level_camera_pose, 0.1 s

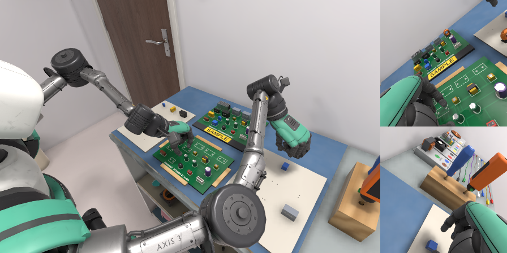R 257 459 391, 3 100 3, 72 0 -69, 21, tips 15 21 124, 15 71 125, 7 44 74, -10 40 66, -21 39 59. L -68 475 447, 4 100 0, -68 3 -73, 16, tips 15 -26 124, 15 -69 126, 6 -44 74, -10 -40 66, -22 -39 59. Base. Camera 551, -6 64 76, 100 10 0
R564615348503600503572500431021t500500500i500500500m500500500r500500500l500500500 L483619362504600500432503427016t500500500i500500500m500500500r500500500l500500500 B500500500

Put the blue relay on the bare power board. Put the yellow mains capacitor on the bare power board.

R564617346501600500572499431021l501500500 L483619362504600500432503427015
